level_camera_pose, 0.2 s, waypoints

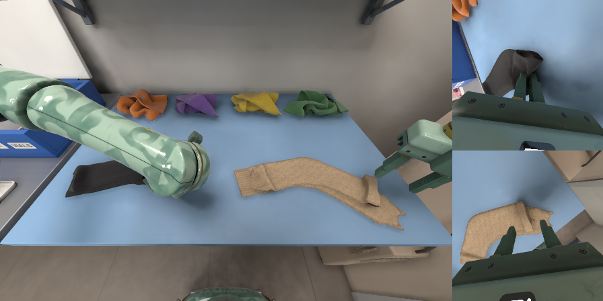R 363 281 158, 0 100 1, 82 1 -58, 50. L -171 347 210, -49 77 41, 59 63 -50, 8. Base. Head 0 50. Camera 1166, 0 77 64, 100 0 0
R591570290500600501582501442050 L457587302451577541559563450008 B500500500 E500500

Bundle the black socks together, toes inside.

L457587303451578540559563450006
